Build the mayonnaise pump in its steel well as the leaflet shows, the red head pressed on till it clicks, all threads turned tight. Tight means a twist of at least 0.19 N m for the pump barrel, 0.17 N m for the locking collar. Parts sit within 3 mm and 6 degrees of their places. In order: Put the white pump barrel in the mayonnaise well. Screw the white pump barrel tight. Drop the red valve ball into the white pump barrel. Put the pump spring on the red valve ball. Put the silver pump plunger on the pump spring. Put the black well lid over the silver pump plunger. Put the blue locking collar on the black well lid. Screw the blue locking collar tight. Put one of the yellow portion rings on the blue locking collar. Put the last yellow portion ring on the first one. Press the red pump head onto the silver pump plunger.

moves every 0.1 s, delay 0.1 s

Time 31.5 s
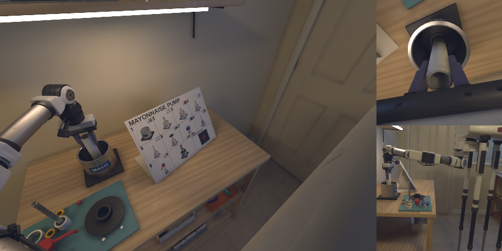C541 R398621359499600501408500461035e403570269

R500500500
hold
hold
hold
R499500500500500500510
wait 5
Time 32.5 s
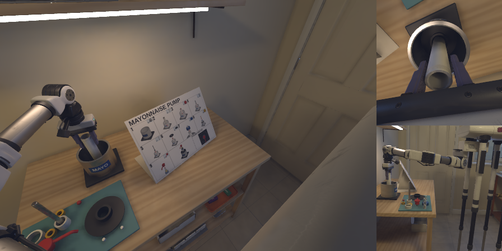C541 R398621359499600501408499461045e404570269

R501500500500497500500
R500501500500482500500
R498501500500466500500
R498501500500453500500
R500501500500446500500
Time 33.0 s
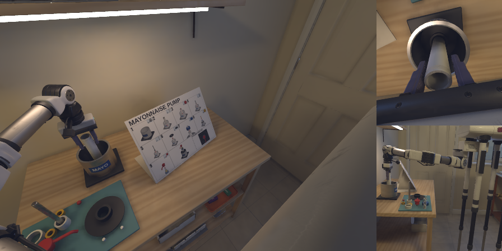C541 R397621359499600500427499432045e404569269

R501500500500443500500
R500500500500443500500
R500500500500443500500
R500500500500443500500
R500500500500443500500
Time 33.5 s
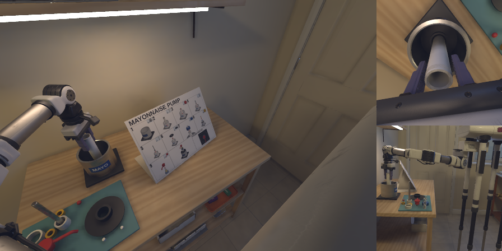C541 R397621359498600500523500403045e404567269

R500500500500443500500
R500500500500443500500
R500500499500443500500
R500500499500443500500e500498499
R500500500500443500500
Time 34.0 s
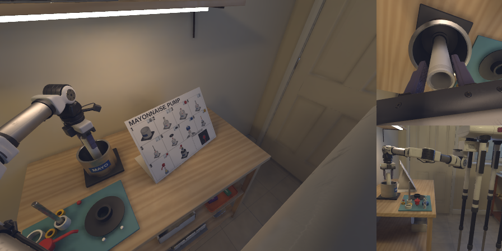C541 R397621359499600499599501483045e405565269

R500500500500443500500
R500500500500443501500
R500500500500443501500
R501499500500444500500
R500499500500449500500
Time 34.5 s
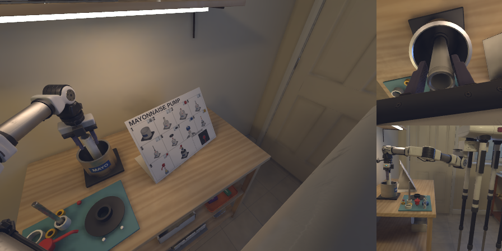C541 R397621359500600499563501578045e405562269

R500500500500457500500
R500500500500474500500
hold
R500500500
hold
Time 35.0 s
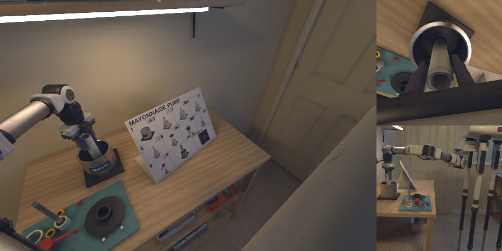C541 R397621359500600499526501597045e406560269

R500500500500500500479
hold
hold
hold
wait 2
R500500499500503500500
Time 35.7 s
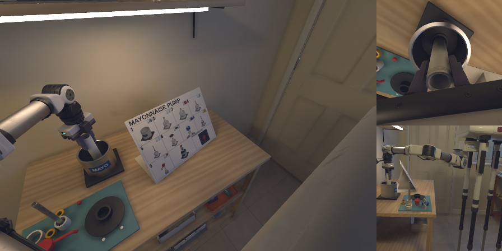C541 R397621359500600499527501596036e406560269

R500500499500518500500
R500500499500535500500
R500501499500548500500
R499501499500555500500
R499501499500558500500
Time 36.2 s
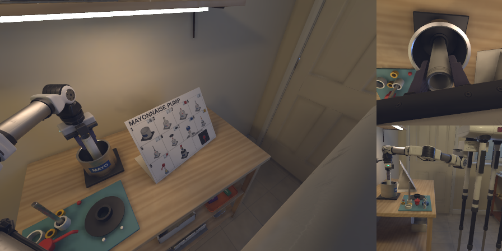C541 R397621359500600499580501560035e405562269

R499501499500558500500
R499501498500558500500
R499501498500559500500
R498501498500559500500
R498501498500558500500
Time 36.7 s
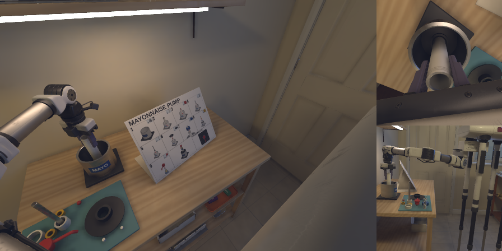C541 R398621359499600499586501448035e404565269

R498501498500558500500
R497501499500558500500
R497501499500558500500
R497501499500558500500
R497501499500558500500
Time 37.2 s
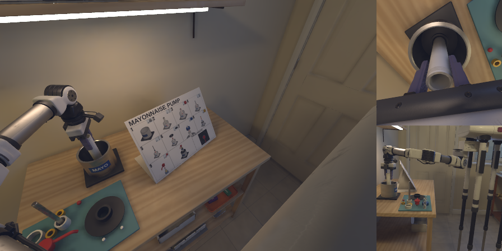C541 R398622359499600500506500400035e404568269

R497501499500558500500
R497501500500558500500
R497501500500558500500
R497501500500553500500
R497501500500544500500
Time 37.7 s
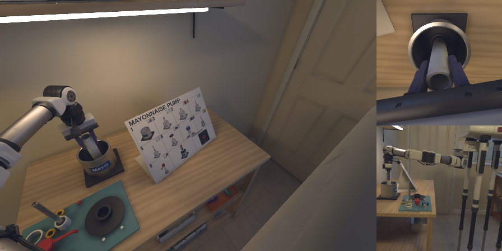C541 R398622359499600501413500451035e403570268

R497501501500526500500
hold
R498501501500502500500
hold
R500501500
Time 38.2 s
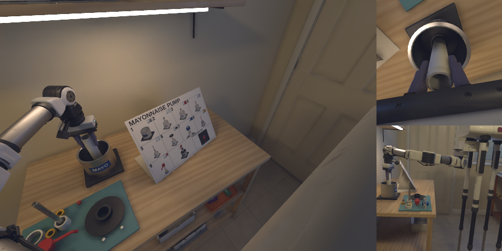C541 R398622359499600501406500465035e403570268

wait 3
R499501500500499500510
hold
R499501501500500500500
hold
R501500500500499500500
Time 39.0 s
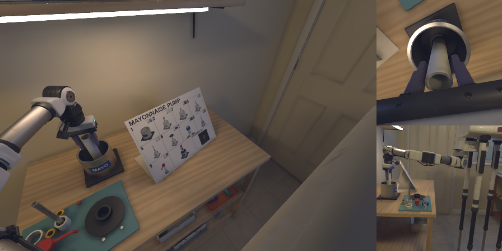C541 R398622359499600501406500465045e403570268

R500499500500486500500
R499499500500469500500
R499500501500454500500
R499501500500446500500
R500500500500443500500
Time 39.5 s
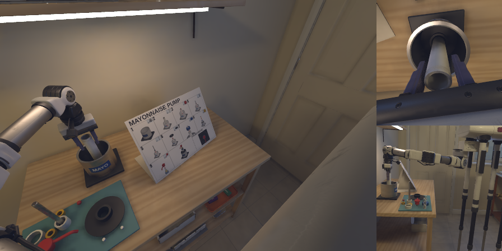C541 R397622359499600501436500423045e404569268

R500500500500443500500
R500500500500443500500
R500500500500442500500
R500499500500442500500
R500500500500442500500
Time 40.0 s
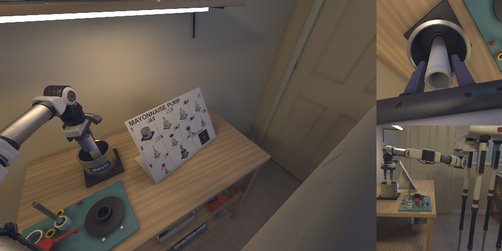C541 R397622359498600499537500407045e404566269

R500500500500442500500
R500500500500443500500
R500499500500443500500
R500500500500442500500e500499500
R500500500500442501500
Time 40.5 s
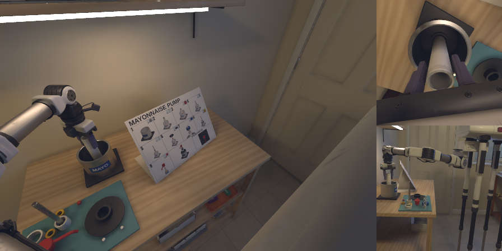C541 R397622359499600499599501488045e405564269

R500501500500443501500
R500500500500443500500
R500499500501443500500
R500499500500447500500
R500500500500454500500
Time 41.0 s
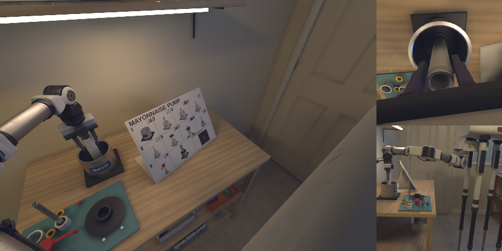C541 R397622359500600499559501581045e405561269

R500500500500470500500
R500500500
R500500500500498500500
hold
R500500500500500500478
hold
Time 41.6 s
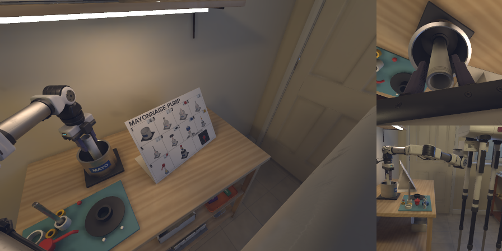C541 R397622359500600499526501597045e406560269

hold
hold
hold
hold
R500500500500501500500
R500500500500514500500
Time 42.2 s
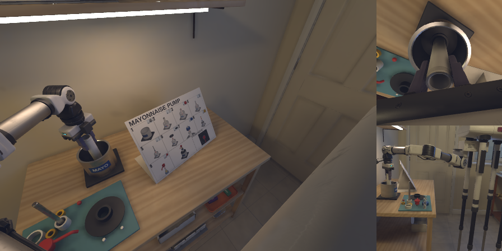C541 R397622359500600499527501596035e406560269

R500500500500530500500
R500501499500543500500
R500501499500550500500
R500501499500553500500
R499501499500554500500
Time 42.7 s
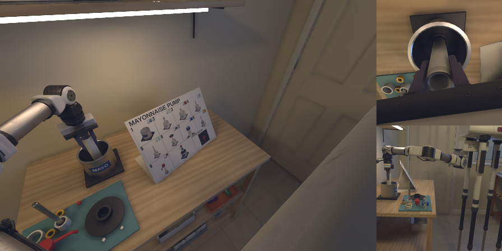C541 R398622359500600499591501541035e405563269

R499501499500554500500
R499501499500554500500
R499501499500554500500
R499501498500553500500
R498501498500553500500
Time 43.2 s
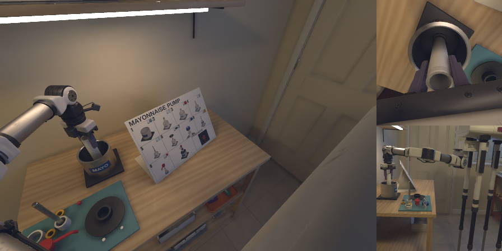C541 R398622359499600499588501453035e404566269

R498501499500554500500
R498501499500554500500
R497501499500553500500
R497501499500549500500
R497501499500543500500
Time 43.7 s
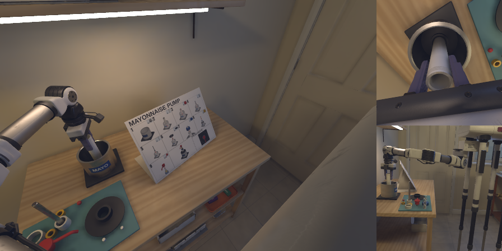C541 R398622359498600500502500400035e404568269

R497501500500532500500
R497501500500522500500
R497501500500516500500
R497501500500514500500
R497501500500514500500
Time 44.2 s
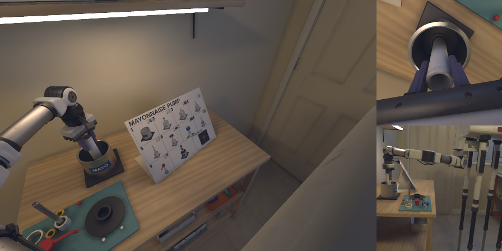C541 R398622359499600500465500406035e403569269

R497501500500514500500
R497501500500515500500
R497501500500515500500
R497501500500511500500
R500500500500499500500
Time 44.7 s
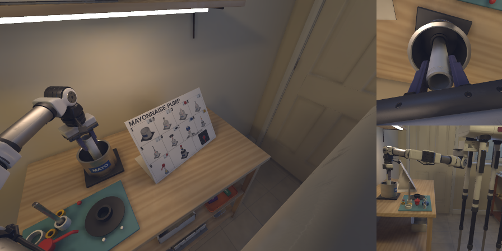C541 R398622359499600500445500416035e403569268

hold
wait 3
R499501500500499500520
hold
hold
hold
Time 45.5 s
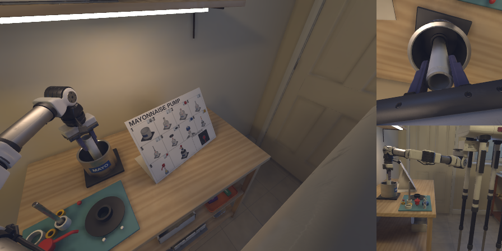C541 R398622359499600500448500415036e403569268

hold
hold
hold
hold
R501490500
R502481499
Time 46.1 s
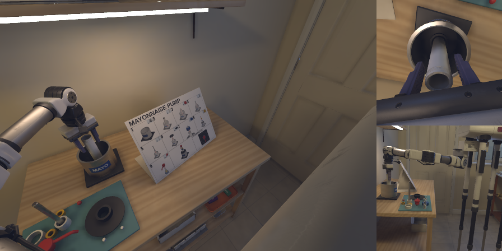C541 R398622359499600500448500414055e404568268

R507480494500502500500
R512484487500505500500
R517489477500509499500
R517493467500513499500
R511503460499515500500
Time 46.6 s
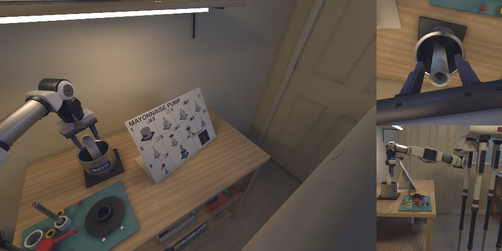C541 R404614351499600501440500420055e402565259

R503514456499517499500
R493526455499517499500
R484535456499515499500
R480540460
R478543464500503500500
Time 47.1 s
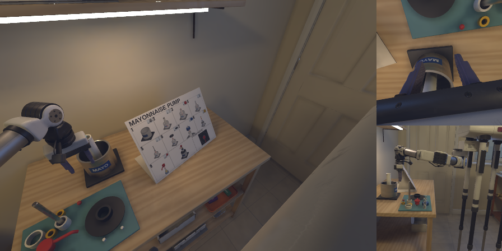C541 R402626328500600500420500440055e400573236

R480546469
R484546475
R491538485
R497528493
R500515498
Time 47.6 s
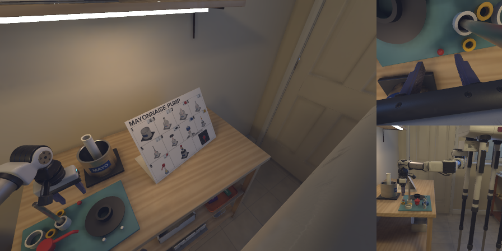C541 R394648315500600500419500441055e401584225

hold
hold
hold
R499508501499500500480
R499517502
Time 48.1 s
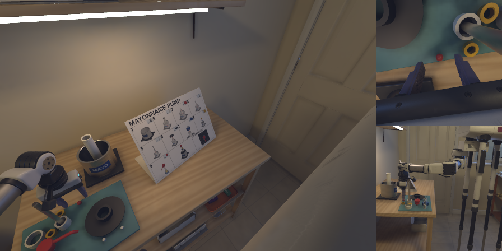C541 R394651315500600500419500441055e401585226

R499520502
R500517500
R500509500
R500503500
hold
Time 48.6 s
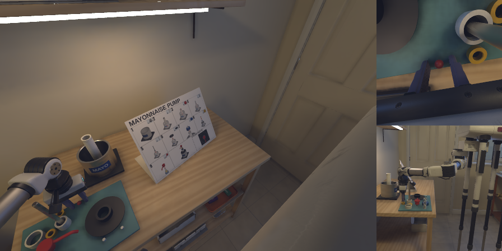C541 R394658316500600499419500441035e401588227

hold
hold
hold
R500500500500500501476
hold
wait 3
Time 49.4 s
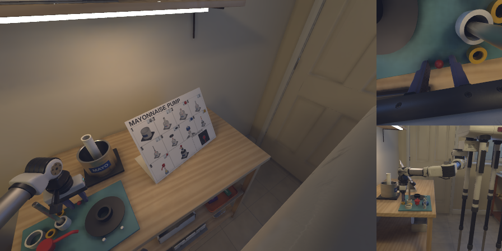C541 R394658316499600499419499441024e401588227

hold
hold
hold
R500488500500500500496
R500473501e500490499
R500460506
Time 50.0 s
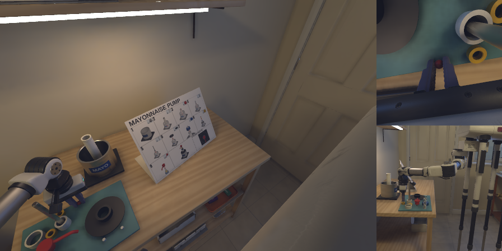C541 R394655316499600499419499441015e401585226

R501452512500500499500
R502447515
R502446515
R503447518
R504449523501500500500
